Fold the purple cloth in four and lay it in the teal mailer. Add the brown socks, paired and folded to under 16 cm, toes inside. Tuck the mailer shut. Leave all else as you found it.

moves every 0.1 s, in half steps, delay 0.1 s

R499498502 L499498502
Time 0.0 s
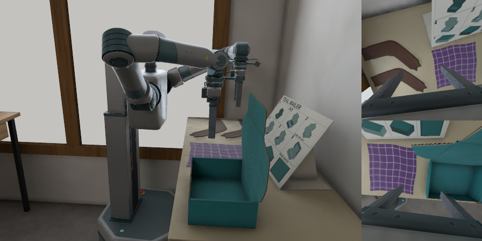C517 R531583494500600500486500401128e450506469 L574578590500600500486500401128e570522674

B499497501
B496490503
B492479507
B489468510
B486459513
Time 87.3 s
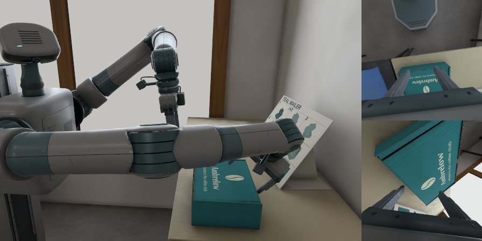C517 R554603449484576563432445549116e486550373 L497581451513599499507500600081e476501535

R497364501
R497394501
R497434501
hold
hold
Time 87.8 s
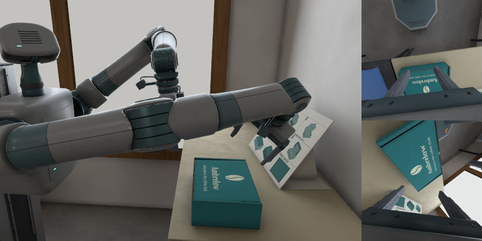C517 R554581449484577562432446549116e485538378 L497580451514599499507500600081e476501535

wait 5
R495498502
hold
hold
hold
hold
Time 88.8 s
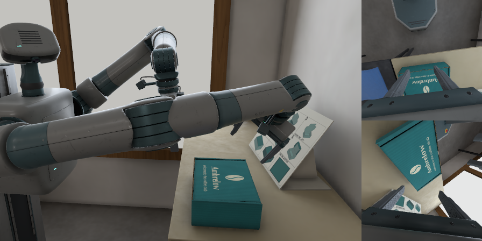C517 R554580449484576562432446549116e485538379 L497580451514599499507500600081e476501535

hold
hold
hold
hold
hold
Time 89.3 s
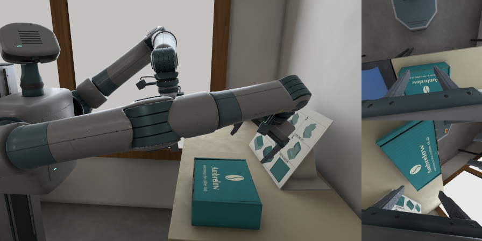C517 R554580449484576562432446549116e485538379 L497580451514599499507500600081e476501535

hold
hold
hold
hold
hold
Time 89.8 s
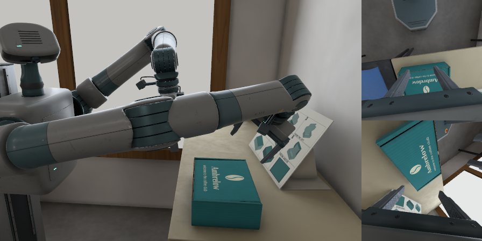C517 R554580449484576562432446549116e485538379 L497580451514599499507500600081e476501535

done
